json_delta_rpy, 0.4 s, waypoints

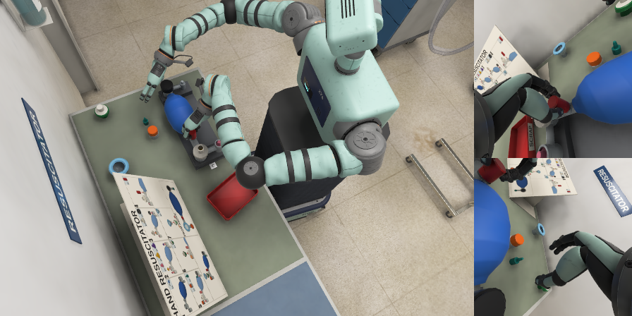R 583 -224 137, 43 2 -90, 56 78 28, 57, tips 12 5 104, 20 74 105, 5 74 105. L 477 -59 102, 1 0 -100, -86 -50 -1, 17, tips 10 -25 103, 21 -54 105, 6 -56 106. Base. Camera 575 465 1156, -19 -34 -92, -95 30 8

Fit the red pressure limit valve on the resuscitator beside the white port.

{"right": {"position": {"x": -0.2, "y": -0.1, "z": -0.1}, "grip": 0.71, "thumb": {"thumb_x": 0.1, "thumb_y": -0.3, "thumb_z": 0.0}, "index": {"index_x": 0.0, "index_y": 0.2, "index_z": 0.0}, "middle": {"middle_x": 0.0, "middle_y": 0.2, "middle_z": 0.0}}, "left": {"position": {"x": -1.6, "y": -0.2, "z": -1.6}, "rotation": {"roll": 0.1, "pitch": 0.1, "yaw": -11.6}, "grip": 0.04, "thumb": {"thumb_x": 7.3, "thumb_y": -16.4, "thumb_z": -4.4}, "index": {"index_x": -2.5, "index_y": 10.5, "index_z": -3.0}, "middle": {"middle_x": -0.9, "middle_y": 10.8, "middle_z": -4.0}}}
